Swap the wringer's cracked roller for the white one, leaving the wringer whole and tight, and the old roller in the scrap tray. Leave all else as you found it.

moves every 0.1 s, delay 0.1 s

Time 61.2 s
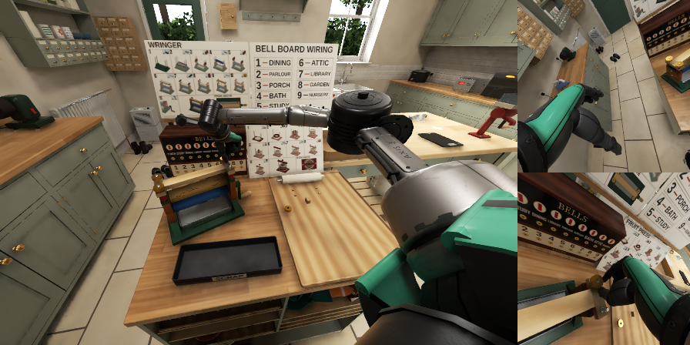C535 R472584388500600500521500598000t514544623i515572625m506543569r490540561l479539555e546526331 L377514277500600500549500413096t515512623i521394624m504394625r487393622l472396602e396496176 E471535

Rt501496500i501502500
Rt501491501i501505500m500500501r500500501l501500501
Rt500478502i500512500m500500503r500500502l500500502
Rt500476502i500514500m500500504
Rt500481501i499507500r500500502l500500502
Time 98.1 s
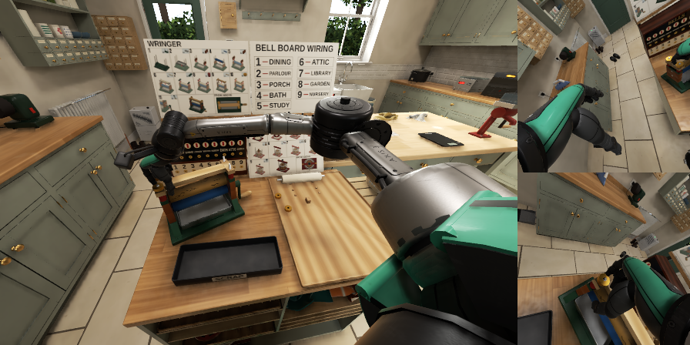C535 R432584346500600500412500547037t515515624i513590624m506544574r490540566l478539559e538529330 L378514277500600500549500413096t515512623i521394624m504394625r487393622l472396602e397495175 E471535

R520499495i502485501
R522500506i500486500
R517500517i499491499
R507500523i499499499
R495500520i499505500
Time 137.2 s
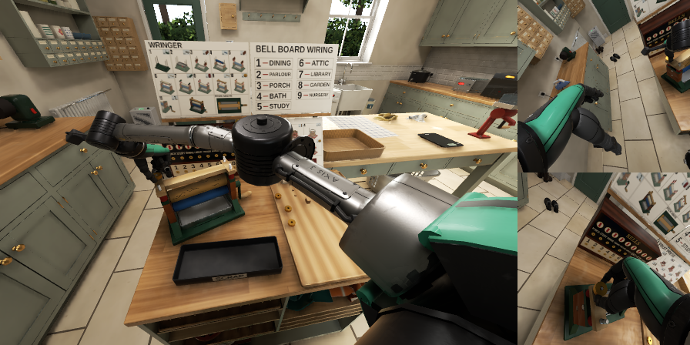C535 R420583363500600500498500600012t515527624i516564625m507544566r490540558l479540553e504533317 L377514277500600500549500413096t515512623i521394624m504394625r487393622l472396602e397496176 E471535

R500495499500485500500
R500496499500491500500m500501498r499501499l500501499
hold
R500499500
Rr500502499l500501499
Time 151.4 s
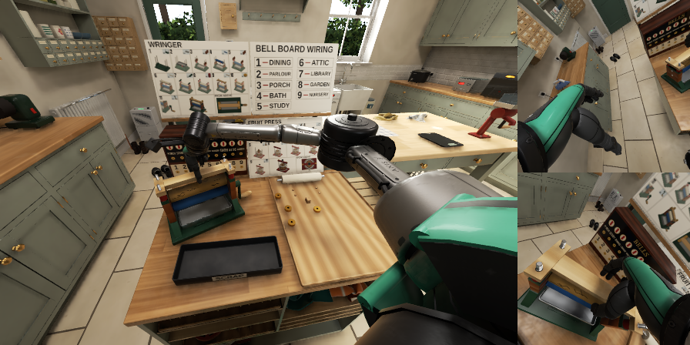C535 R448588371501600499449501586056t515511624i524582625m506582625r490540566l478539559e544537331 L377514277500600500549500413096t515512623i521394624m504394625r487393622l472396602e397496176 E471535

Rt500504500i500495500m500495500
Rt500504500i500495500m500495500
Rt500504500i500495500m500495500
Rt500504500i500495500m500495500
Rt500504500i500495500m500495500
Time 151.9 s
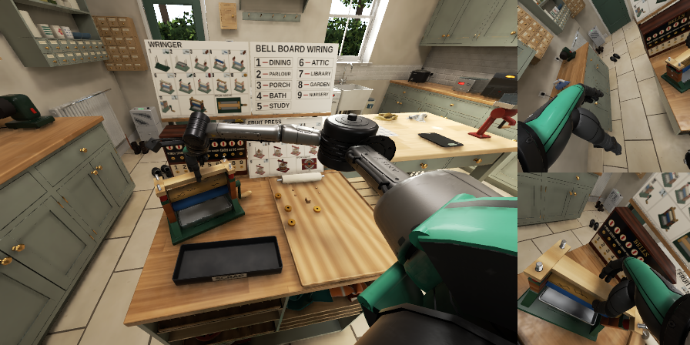C535 R448588371501600499449501586042t515517624i524575625m506575625r490540566l478539559e544537331 L377514277500600500549500413096t515512623i521394624m504394625r487393622l472396602e397496176 E471535

Rt500504500i500495500m500495500
Rt500504500i500495500m500495500
Rt500504500i500501500m500500499
R501500499t501500500i500499500m500499500
Rt501508498i499495499m500495498r500500499
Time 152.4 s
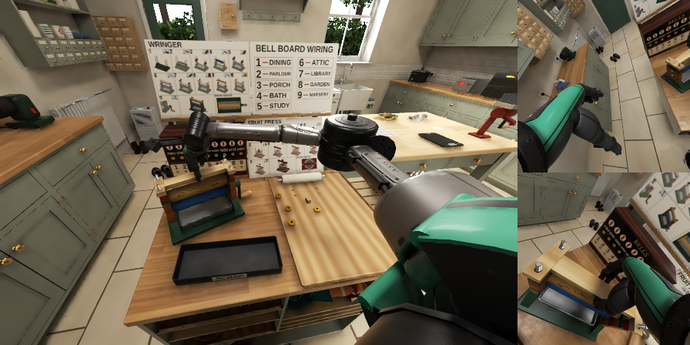C535 R448588371501600499449501586035t515522625i524571626m506571625r490540566l478539559e545537331 L377514277500600500549500413096t515512623i521394624m504394625r487393622l472396602e397496176 E471535

Rt501516496i499490498m500490497r500500497l501500497
Rt501521494i499488497m500488496
Rr500500497
Rr500500497l501501497
Ri498489497
R500494499r500500497
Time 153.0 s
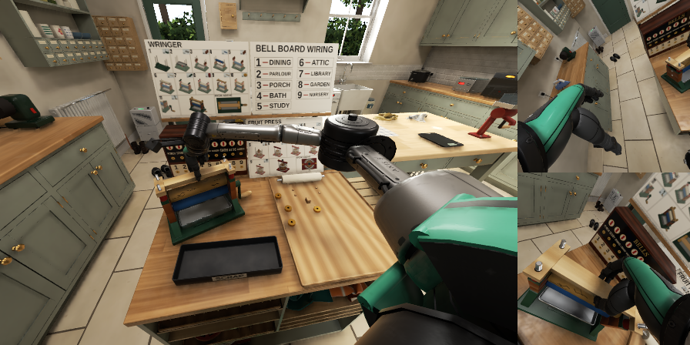C535 R448588371500600500449501586031t515524624i524569625m507570625r490540561l479539555e545537331 L377514277500600500549500413096t515512623i521394624m504394625r487393622l472396602e397496176 E471535

R500485499r500500497l500500498
R500478499
R500476500
R501475500t502520495r500501498l500501498
R501472500
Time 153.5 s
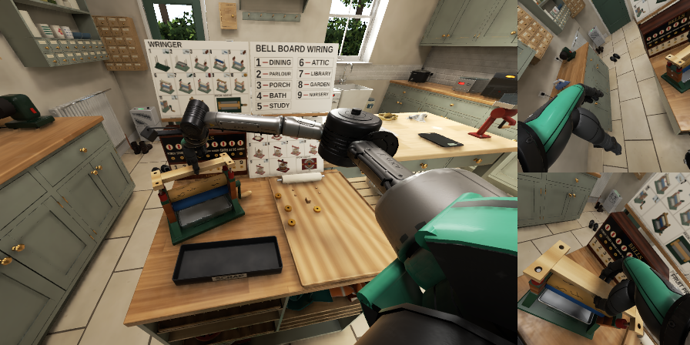C535 R448580371501600499449501586031t515524624i523569625m507569625r490540558l479540553e545534331 L377514277500600500549500413096t515512623i521394624m504394625r487393622l472396602e397496176 E471535

R504477502
R509485505500501500500r499501499l500501499
R518492510500502500500
R526497515500503500500
R535499521500504500500r500502499
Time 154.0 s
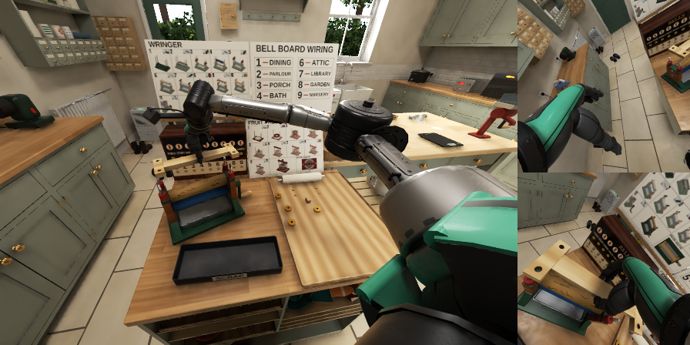C535 R455572375500600500452501588031t515523624i523569625m507569625r490542556l478542551e550531331 L377514277500600500549500413096t515512623i521394624m504394625r487393622l472396602e397496176 E471535

R542500524500505500500
R546499526500505500500
R547499527500505500500
R547499528500505500500
R547499527500506500500
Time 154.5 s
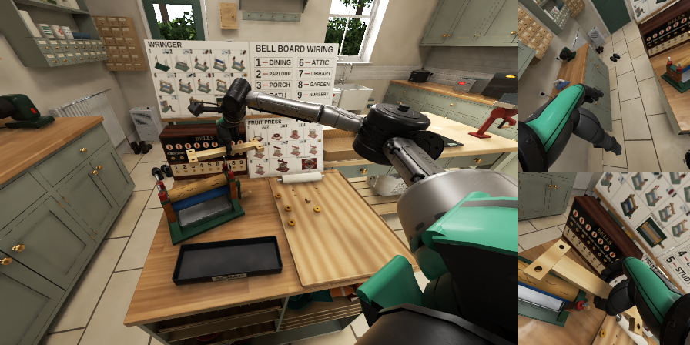C535 R478572388500600500460500592031t515523624i523569625m507569625r490543556l478542551e565532329 L377514277500600500549500413096t515512623i521394624m504394625r487393622l472396602e397496176 E471535

R547499527500506499500
R547499528500505499500
R547500526500505500500
R548502523500506500500
R550506516500506500500
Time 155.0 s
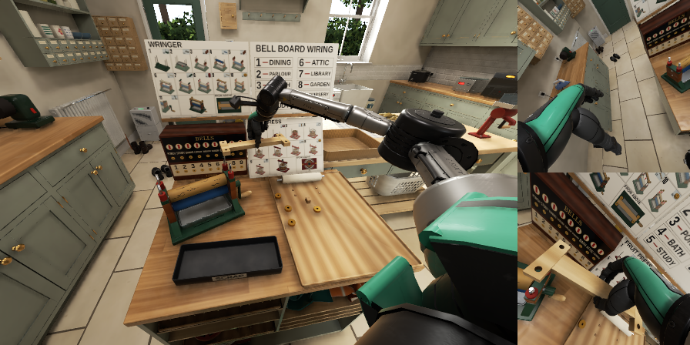C535 R504572402500600499469501595031t515523624i523569625m507569625r490543556l478542551e577533325 L377514277500600500549500413096t515512623i521394624m504394625r487393622l472396602e397496176 E471535

R551512507501506500500e530501485
R548517494501506500500
R545521484500506500500
R542525477499506499500
R539526473500506500500
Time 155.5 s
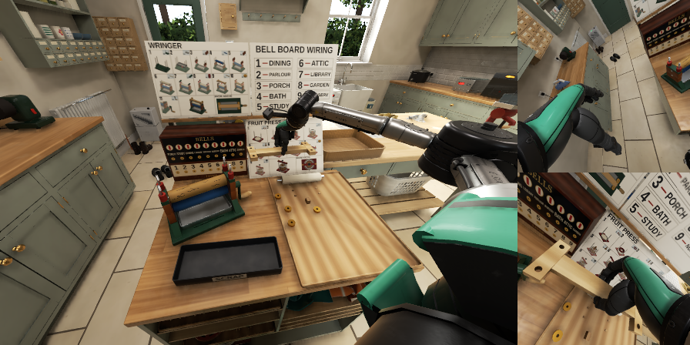C535 R528583399501600500480500598031t515523624i523569625m507569625r490543556l478542551e594536315 L377515277500600500549500413096t515512623i521394624m504394625r487393622l472396602e396496176 E471535

R537526472500505500500
R538527472499505500500
R538527472499505500500
R538526472500505500500
R537526472500505500500
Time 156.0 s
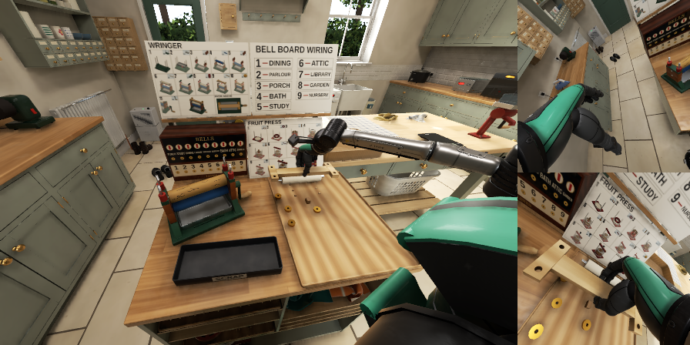C535 R546595385500600500489500599031t515523624i523569625m507569625r490543556l478542551e607536301 L377515277500600500549500413096t515512623i521394624m504394625r487393622l472396602e396496176 E471535

R537526472499506500500
R538526473499506500500e516499469
R538527473499505500500
R537527472500505500500
R538527472499505500500
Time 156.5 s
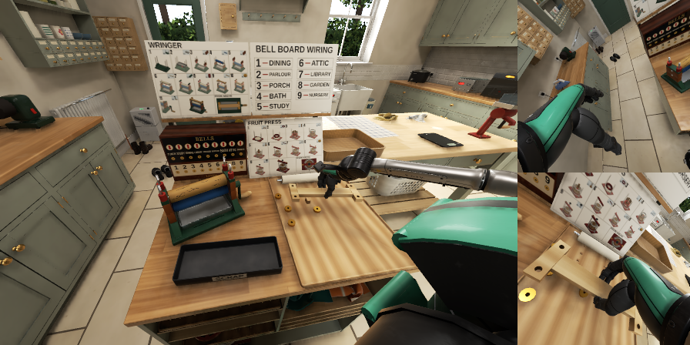C535 R568611369500600500500500600031t515523624i523569625m507569625r490543556l478542551e618534281 L377514277500600500549500413096t515512623i521394624m504394625r487393622l472396602e396496176 E471535

R537526473499505500500
R536525474500505500500
R531525477500505500500e504500479
R525526481500504500500
R516529488
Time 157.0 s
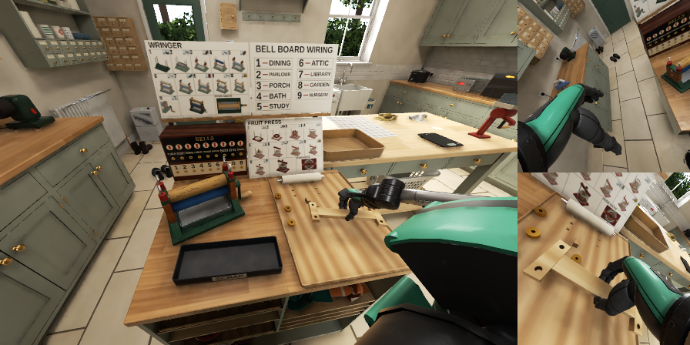C535 R586625357500600500508500600031t515523624i523569625m507569625r490543556l478542551e620532269 L377514277500600500549500413096t515512623i521394624m504394625r487393622l472396602e396496176 E471535

R508531494
R502524499
R500511500
hold
hold
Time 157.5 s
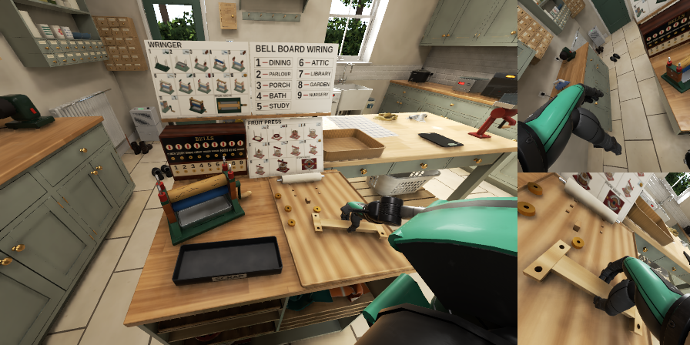C535 R588635355500600500509500600031t515523624i523569625m507569625r490543556l478542551e620534272 L377514277500600500549500413096t515512623i521394624m504394625r487393622l472396602e397496176 E471535

hold
Ri500490498m499489497
R500500500
R500502500
R500504500
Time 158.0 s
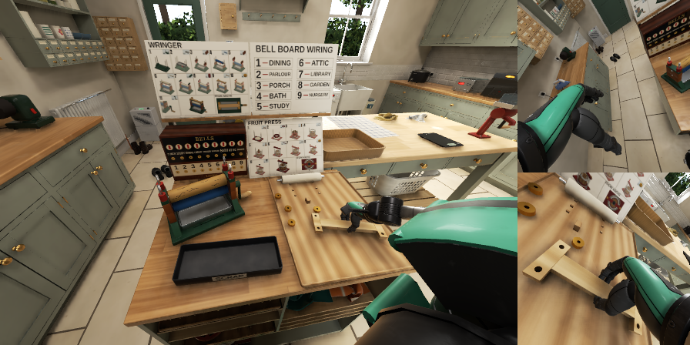C535 R588635355500600500509500600031t515523624i524569625m507569626r490543556l478542551e620535272 L377514277500600500549500413096t515512623i521394624m504394625r487393622l472396602e397496176 E471535

R499505500500501500500
R499505501
R500505501
R500499499
hold
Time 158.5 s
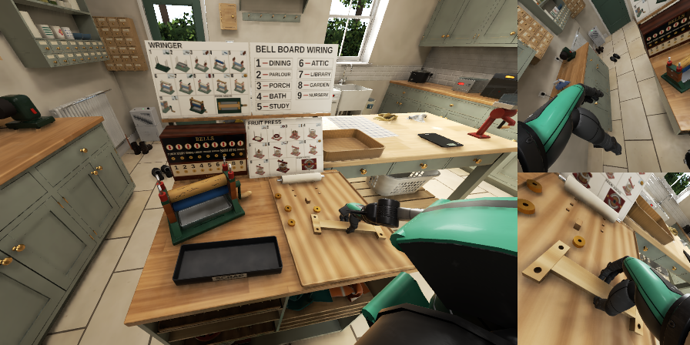C535 R588636355500600500509500600031t515523624i524569625m506569626r490543556l478542551e620535274 L377514277500600500549500413096t515512623i521394624m504394625r487393622l472396602e397496176 E471535

hold
R501500501
hold
hold
Rt501515496i499494498m499493497
Rt500504499i500498499m500498499
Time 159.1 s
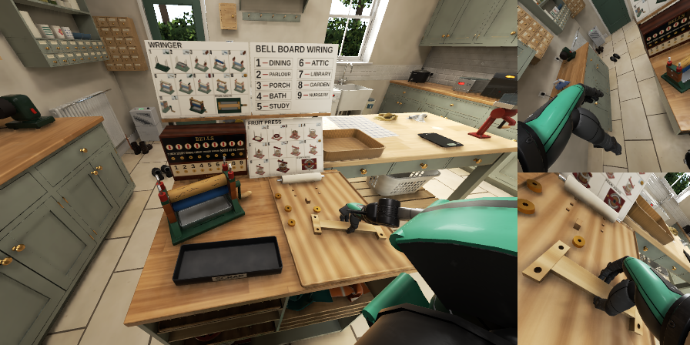C535 R588636355500600500509500600032t515522624i524569625m506569625r490543556l478542551e620535273 L377514277500600500549500413096t515512623i521394624m504394625r487393622l472396602e397496176 E471535

Rt500499500i500501500m500501500
Rt500499500i500501500m500501500
Rt500498500i500502500m500502500
Rt500498500i500503500m500502500
Rt500494500i500507500m500507500r500499502l500499501
Rt500489500i500511500m500512500r500498504l500499503
Rt500491500i499510500r500496505l500498506
Rt500495500r500498506
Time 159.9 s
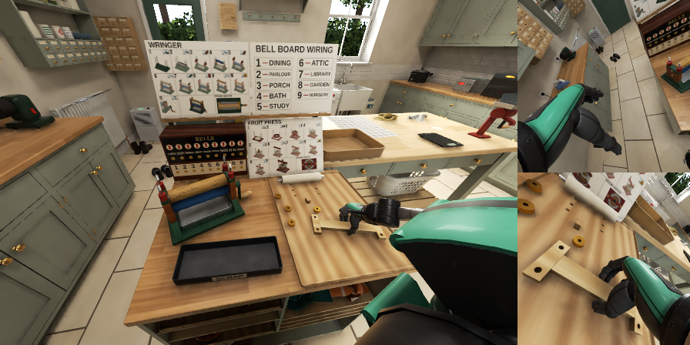C535 R588636355500600500509500600055t515512624i524581625m506581626r490541559l478540553e620535273 L377514277500600500549500413096t515512623i521394624m504394625r487393622l472396602e397496176 E471535

Rr500500504l500499502
Rr500501503l501500502
Rr500500502
Rr500500502
R500496500r500500502l500500502
R500484500
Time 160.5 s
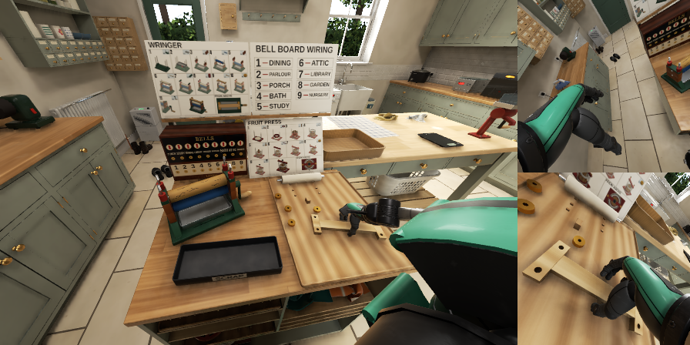C535 R588636355500600500509500600058t515510624i523583625m506583626r490540565l479539558e620535273 L377514277500600500549500413096t515512623i521394624m504394625r487393622l472396602e397496176 E471535

R497472500
R489468503500499501500
R480470506
R470475510500499502500
R462478513500499503500e498506513
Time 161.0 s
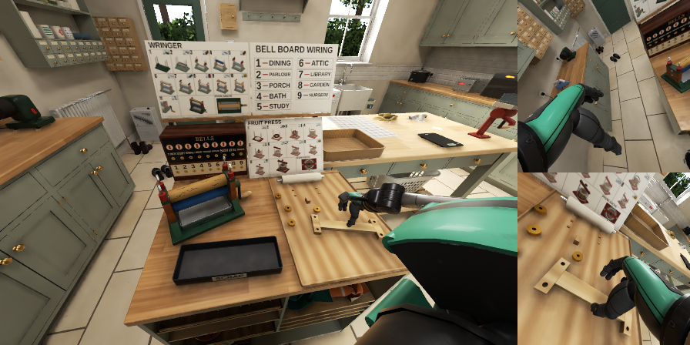C535 R580621358498600500509500600058t515510624i523583625m506583626r490541566l478539559e620531271 L377514277500600500549500413096t515512623i521394624m504394625r487393622l472396602e397496176 E471535

R456478515500498504500e497508518
R454477515500498504500e494507524
R453476515500498504500e493507526
R453477514500498504500e491507528
R453476515500498504500
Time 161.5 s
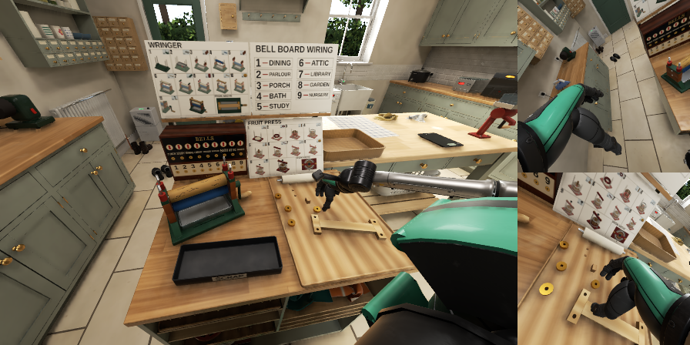C535 R556609365491600500505501600058t515510624i523583625m506583626r490541566l478539559e617535283 L377514277500600500549500413096t515512623i521394624m504394625r487393622l472396602e397496176 E471535

R453476515500499504500
R453477515501499504500
R453477515501498504500
R453477515500498504500
R453476515500498504500
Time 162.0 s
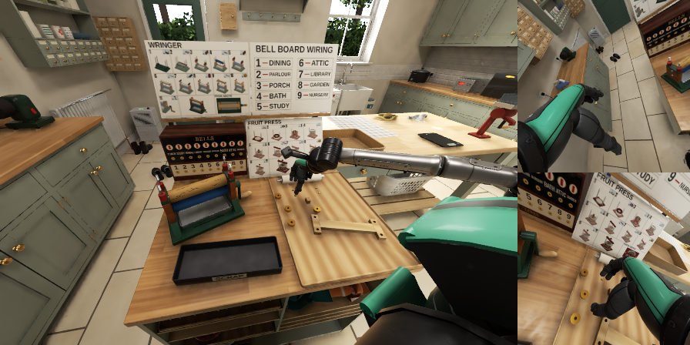C535 R530597373484599500502501600058t515510624i523583625m506583626r490541566l478539559e608537301 L377514277500600500549500413096t515512623i521394624m504394625r487393622l472396602e397496176 E471535

R453476515500498504500
R453476515500499504500
R453476515501499504500
R453477515501498504500
R455478514501498504500e468495524
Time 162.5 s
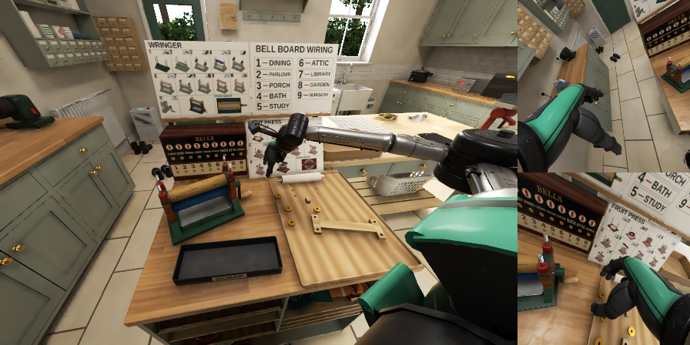C535 R505585381478597499499501600058t515510624i523583625m506583626r490541566l478539559e592537316 L377514277500600500549500413096t515512623i521394624m504394625r487393622l472396602e397496176 E471535

R456479511500498505500e469493521
R456483503500499504500e472494517
R458489495501499503500e474498514
R464493489501499503500e479498510
R473500486500499503500
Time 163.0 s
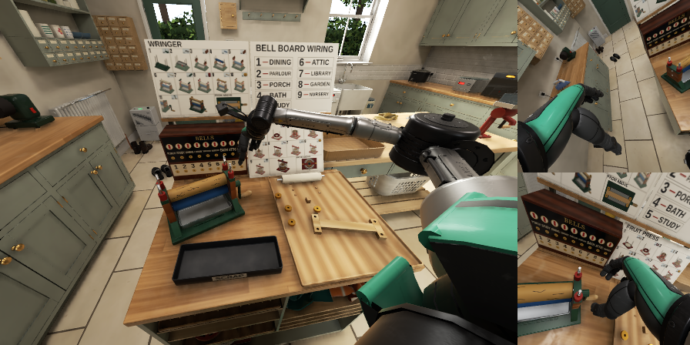C535 R483577382471596499497500600058t515510624i523583625m506583626r490541566l478539559e578534325 L377514277500600500549500413096t515512623i521394624m504394625r487393622l472396602e397495176 E471535

R482505489
R490507493
R495505497
hold
hold
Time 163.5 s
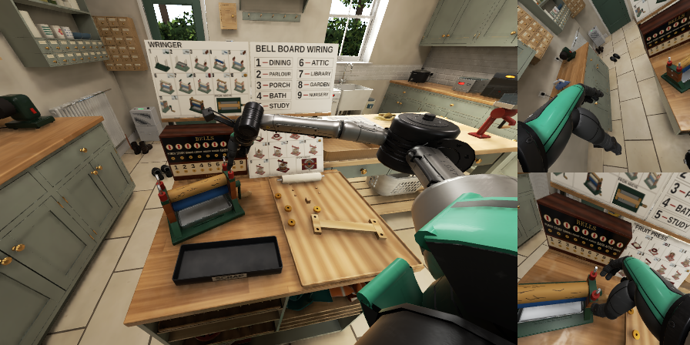C535 R477579379470595499496500600058t515510624i523583625m506583626r490541566l478539559e574535327 L377514277500600500549500413096t515512623i521394624m504394625r487393622l472396602e397496176 E471535

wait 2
Rt500497501i499504501m499494498
Rt500490501i497512501m499478488
Rt500483500i494518500m499466469
Rt500481498i493517497m500468457
Rm501482466
hold
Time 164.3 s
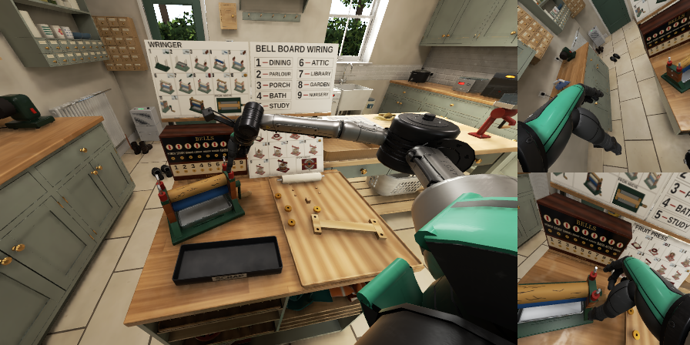C535 R477579379470595499496500600066t515494625i518602625m505549596r490541566l478539559e574535327 L377514277500600500549500413096t515512623i521394624m504394625r487393622l472396602e397496176 E471535

Rm501498493
Rm500500495
R500501500t500503501i499498500
R500508500500500501500t500508501i499492500
R500515501t500511501i499490500
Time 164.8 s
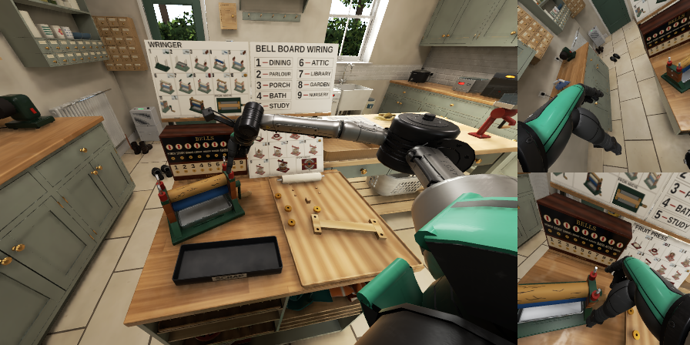C535 R477580379470595499496500600068t515488623i515600626m506543575r490541566l478539559e574535327 L377514277500600500549500413096t515512623i521394624m504394625r487393622l472396602e397496176 E471535

R500518501t500512500i500493499
R500517501t500512500i500492499
R500517500t500512500i500490500
R500517499t500513500i500488500
R500515500t500512500i500494500
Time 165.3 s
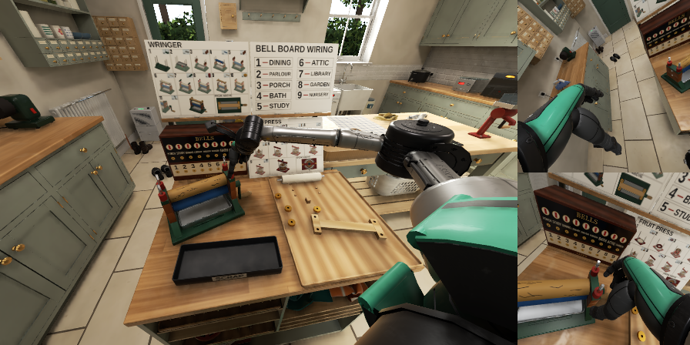C535 R477588379469595499496500600043t515506624i515585625m506543575r490541566l478539559e574538326 L377514277500600500549500413096t515512623i521394624m504394625r487393622l472396602e397496176 E471535

R500513500t500504500i500495500
R500507500t500502500i500497500
Rt500502500
R500500499t501500500i500498500
Rt501507499i501492499m500500498r500500499
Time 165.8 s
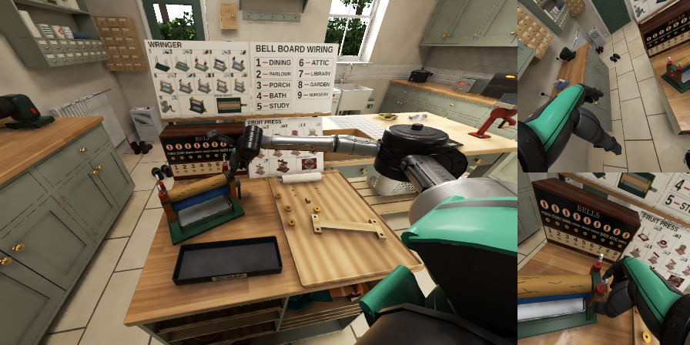C535 R477593379469595499496500600029t515516624i515576626m506543575r490541566l478539559e574540326 L377514277500600500549500413096t515512623i521394624m504394625r487393622l472396602e397496176 E471535

R500500500t500502500i500496500m500500499r500499500
Rt500504500i500495500m500501500
Rt499503500i499496500m500500501r500500501
Rt500504500i500495500
Rt500504500i500495500
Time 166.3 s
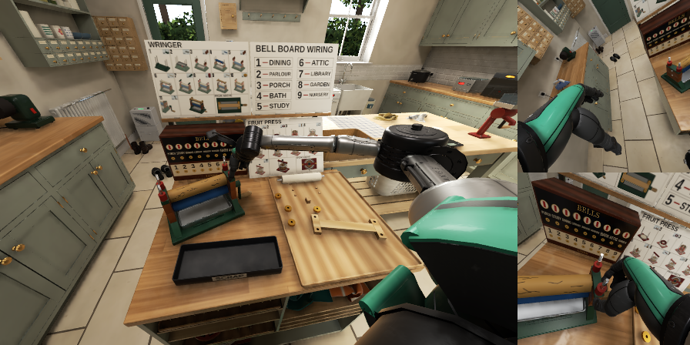C535 R477594379469595499496500600020t515521624i515570625m506543574r490540566l478539559e574540327 L377514277500600500549500413096t515512623i521394624m504394625r487393622l472396602e397496176 E471535

Rt500504500i500495500
Rt500504500i500495500
Rt499504500i500495500
Rt500504500i501495500
Rt500504500i501494500
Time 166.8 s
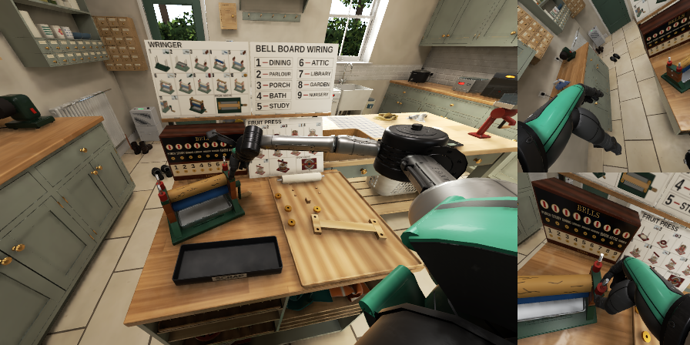C535 R477594379469595499496500600011t515527624i515563626m506543574r490540566l478539559e574540327 L377514277500600500549500413096t515512623i521394624m504394625r487393622l472396602e397496176 E471535

Rt500504500i500499500
Rt500504500
Rt500503499i500494498r500500499
Rt501508497i502487496m500500497r500500497l501500498
Rt501513496i503482494
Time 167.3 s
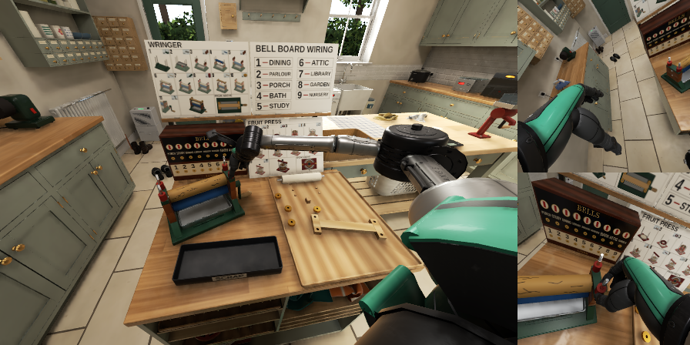C535 R477593379469595499496500600007t515530624i515561626m506543574r490540566l478539559e574540327 L377514277500600500549500413096t515512623i521394624m504394625r487393622l472396602e397496176 E471535

Rm500500497r500500497l501500497
Ri502485495m500500497r500500497
Rm500500497r500500497l500500498
Rm500500497r500500497l500500498
Rm500500497r500500497l500500498
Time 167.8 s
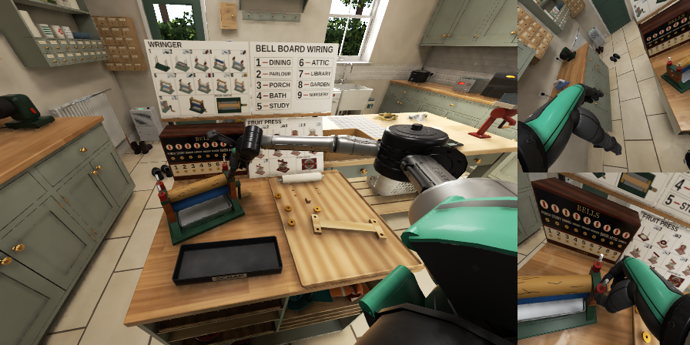C535 R477594379469595499496500600006t515530624i516560626m506544570r490540562l479539556e574540326 L377514277500600500549500413096t515512623i521394624m504394625r487393622l472396602e397496176 E471535

hold
R500498499m500500497r500501497l500501498
R500490499
R500481499m500500497l500501498
R500476499
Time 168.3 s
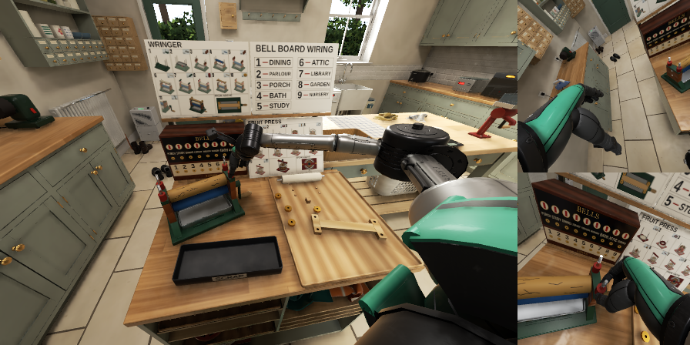C535 R477590379469595499496500600006t515531624i516560626m506544565r490541557l479541552e574539326 L377514277500600500549500413096t515512623i521394624m504394625r487393622l472396602e397496176 E471535

R501477499m500501498r499501499l500501499
R501478499
R500477499
R500476499r500502499
R501476500
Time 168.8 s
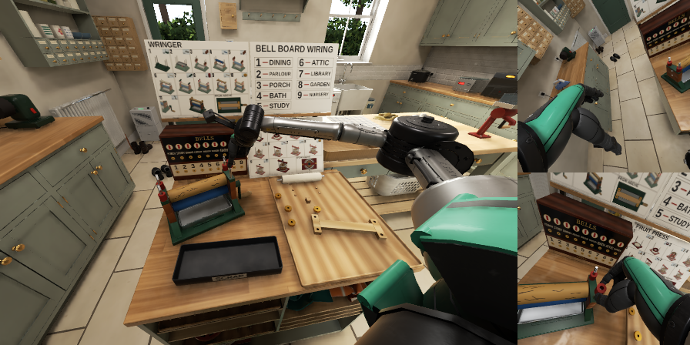C535 R477578379469595499496500600007t515531624i516560626m506545563r490542556l478541551e574535326 L377514277500600500549500413096t515512623i521394624m504394625r487393622l472396602e397496176 E471535

R505481502
R511487506500502500500
R521494512500504500500
R530500516500505500500
R539508516500507500500e523500489
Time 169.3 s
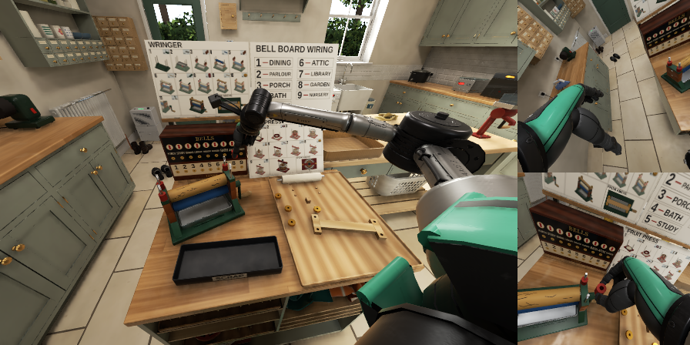C535 R485573383469595500501500600007t515530624i516559626m506545563r490543556l478542551e579534324 L377514277500600500549500413096t515512623i521394624m504394625r487393622l472396602e397496176 E471535

R545514513500508500500e526501486
R547521507500509500500
R547525503500509500500
R546529502500509500500
R546528502500508500500
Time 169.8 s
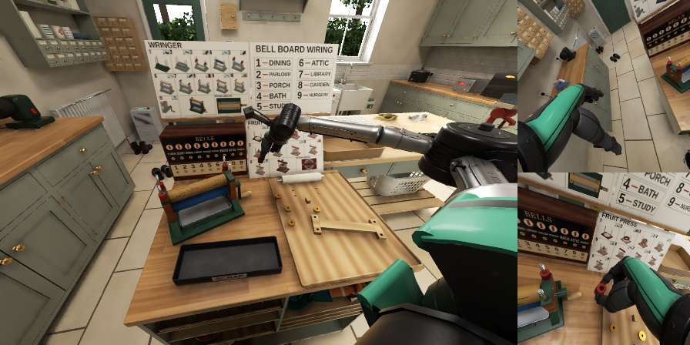C535 R509584388469595505517500599007t515530624i516559626m506545563r490543556l478542551e593536316 L377514277500600500549500413096t515512623i521394624m504394625r487393622l472396602e396496176 E471535

R546528502500508500500
R546528502500509500500
R546527502500509500500
R546528501500509500500
R547528501500509500500
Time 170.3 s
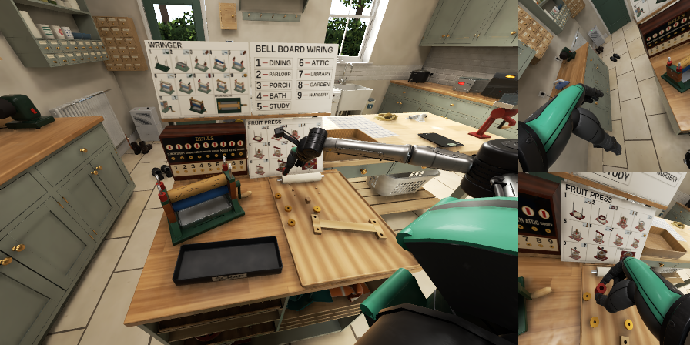C535 R534599389470595510532500595007t515530624i516559626m506545563r490543556l478542551e604538305 L377514277500600500549500413096t515512623i521394624m504394625r487393622l472396602e397496176 E471535

R546528502500508500500
R546527502500508500500
R546528502500509500500
R546528502500509500500
R546528502500509499500
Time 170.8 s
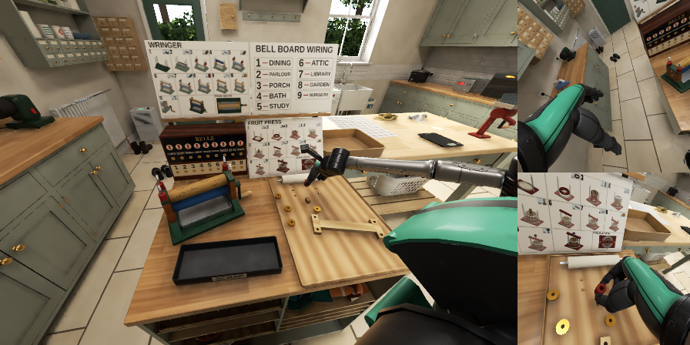C535 R558614390472595515546500589007t515530624i516559626m506545563r490543556l478542551e610537298 L377514277500600500549500413096t515512623i521394624m504394625r487393622l472396602e397496176 E471535

R544526501500508500500
R540525501500508500500
R532527501500507500500
R523528501500505500500
R512526501
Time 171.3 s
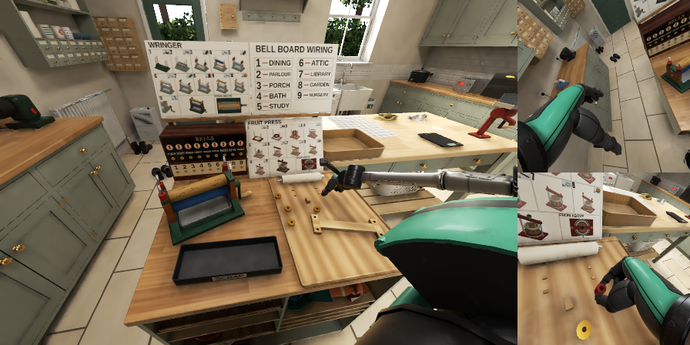C535 R576627390474595518557500582007t515530624i516559626m506545563r490543556l478542551e610538296 L377514277500600500549500413096t515512623i521394624m504394625r487393622l472396602e396496176 E471535

R505522500
R500517500
R500511500
R499506500
hold
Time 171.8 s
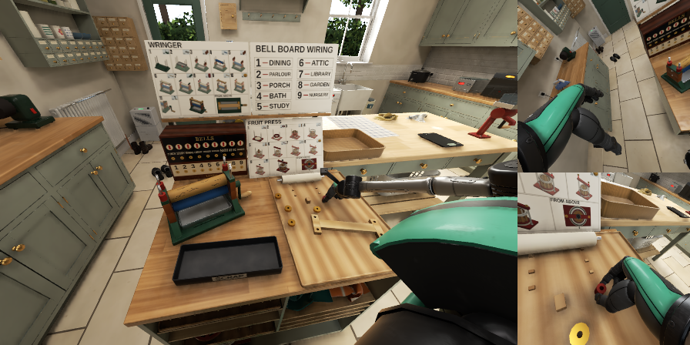C535 R578636391474595519557500582007t515530624i516559626m506545563r490543556l478542551e608541300 L377514277500600500549500413096t515512623i521394624m504394625r487393622l472396602e397496176 E471535

R500502499
hold
R500500501500500500500
hold
hold
R500501500
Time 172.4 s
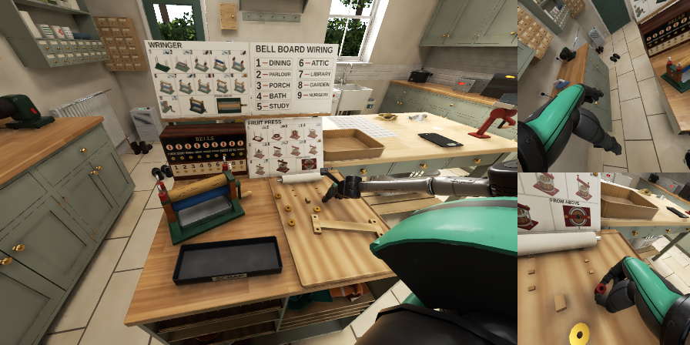C535 R578636391474595519557500582007t515530624i516559626m506545563r490543556l478542551e608541300 L377514277500600500549500413096t515512623i521394624m504394625r487393622l472396602e397496176 E471535

R500500500
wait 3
Ri502487496
R500501500t500506498i501494498
R500502499t500499500i500501500
R500502499499500500500t500499500
R500502499t500498500i500502500
Rt500497500i500501500
Rt500496500i499503500
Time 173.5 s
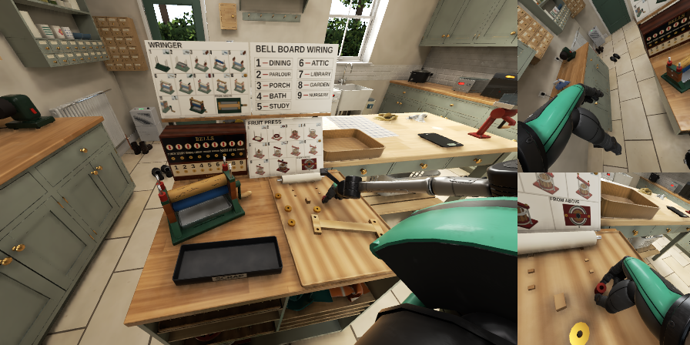C535 R578636391474595518557500582010t515528624i516562626m506545563r490543556l478542551e608541300 L377514277500600500549500413096t515512623i521394624m504394625r487393622l472396602e397496176 E471535

Rt500491500i499511499m500498503r500498504l500499501
Rt500490500i499513499m500498505r500499503l501498505
Rt500494500m500499507r500498507l500499504
Ri500505500m500500506r500500504l500499503
Rm500501506r500500504l500500502
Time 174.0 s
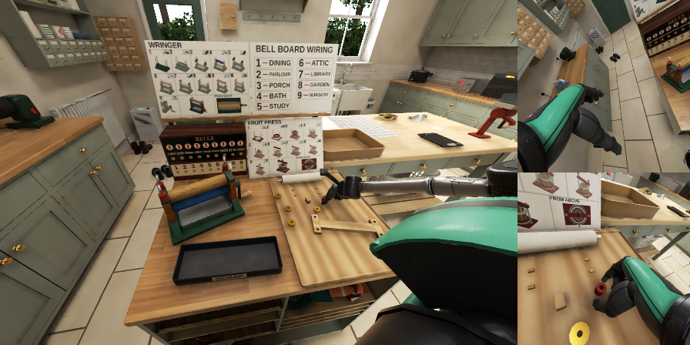C535 R578636391474595518557500582026t515518624i515574625m506543569r490541561l478540555e608541300 L377514277500600500549500413096t515512623i521394624m504394625r487393622l472396602e397496176 E471535

Rr500500502
Rr500500502l501500502
R500499500r500500502
R500489500r500500502l500500502
R499476500r500499501
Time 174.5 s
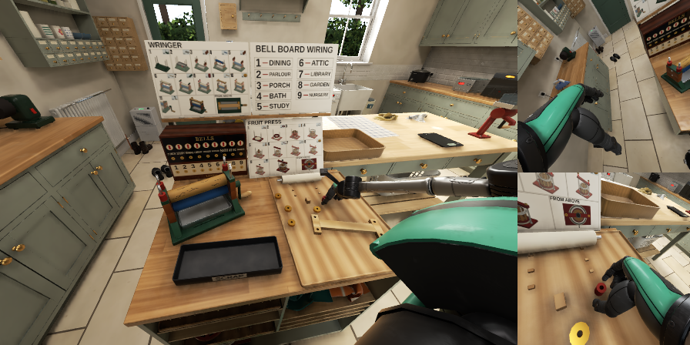C535 R578636391474595518557500582026t515518624i515575625m506544574r490541565l479540558e608541300 L377514277500600500549500413096t515512623i521394624m504394625r487393622l472396602e397496176 E471535

R494470500500498500500r500499501
R486471501500495500500l501500501
R475474503500491500500
R466477504500488500500
R458478505500486500500
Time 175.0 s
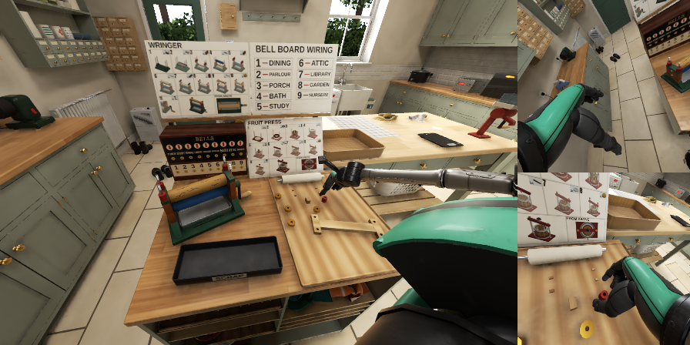C535 R569621392472595515548500588026t515518624i515575625m506544574r490540566l479540559e610538297 L377514277500600500549500413096t515512623i521394624m504394625r487393622l472396602e397496176 E471535

R454477505500484500500
R453476505500484500500
R452475504501484500500
R452475504501484500500
R453475505500484500500
